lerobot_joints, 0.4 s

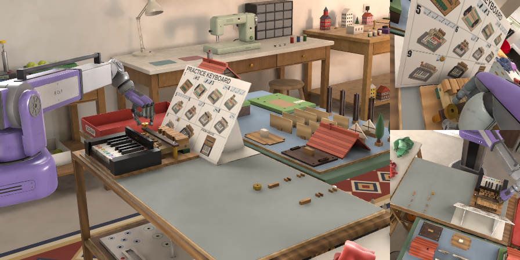R joints -50 85 232 -36 -88 95, 597 478 99, -2 0 -100, 74 -68 -1, 14, tips 15 24 121, 15 71 122, 6 35 84, -8 30 75, -18 31 67. Torso joints 687. Base. Camera -86 -1384 714, 41 86 -31, 90 -44 -4
{"j1.pos": -49.8, "j2.pos": 84.8, "j3.pos": 231.6, "j4.pos": -36.4, "j5.pos": -87.8, "j6.pos": 94.5, "grip.pos": 16, "thumb_x.pos": 14.7, "thumb_y.pos": 23.7, "thumb_z.pos": 121.4, "index_x.pos": 15.2, "index_y.pos": 71.2, "index_z.pos": 122.5, "middle_x.pos": 6.1, "middle_y.pos": 35.0, "middle_z.pos": 83.9, "ring_x.pos": -8.4, "ring_y.pos": 30.2, "ring_z.pos": 75.4, "little_x.pos": -17.6, "little_y.pos": 31.4, "little_z.pos": 67.4, "t1.pos": 686.9, "forward.pos": 0.0, "left.pos": 0.0, "turn_left.pos": 0.0}

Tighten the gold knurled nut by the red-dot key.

{"j1.pos": -44.9, "j2.pos": 84.1, "j3.pos": 147.2, "j4.pos": -23.6, "j5.pos": -54.9, "j6.pos": 41.9, "grip.pos": 15, "thumb_x.pos": 14.3, "thumb_y.pos": 23.3, "thumb_z.pos": 121.5, "index_x.pos": 14.7, "index_y.pos": 70.5, "index_z.pos": 122.4, "middle_x.pos": 6.1, "middle_y.pos": 36.0, "middle_z.pos": 86.9, "ring_x.pos": -8.3, "ring_y.pos": 31.4, "ring_z.pos": 77.3, "little_x.pos": -17.7, "little_y.pos": 32.8, "little_z.pos": 70.6, "t1.pos": 686.9, "forward.pos": -0.1, "left.pos": 0.2, "turn_left.pos": 0.0}
